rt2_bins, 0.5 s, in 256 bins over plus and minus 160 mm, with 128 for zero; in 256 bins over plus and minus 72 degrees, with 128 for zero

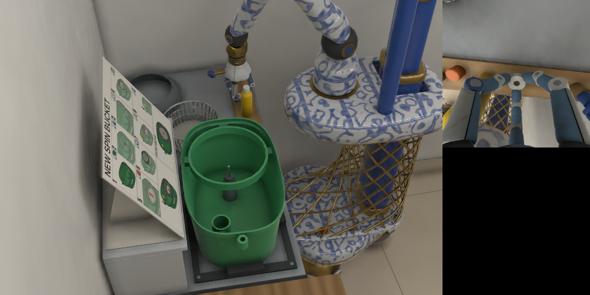R 370 -86 45, 0 1 -100, -40 -92 -1, 24, tips 0 -19 146, 19 10 146, -17 10 146. Base. Camera 592 1432 1386, -7 -69 -72, -99 14 -4

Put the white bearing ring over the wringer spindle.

0 153 153 200 128 128 128 238 128 128 128 128 128 128 128 128 128 128 128 128
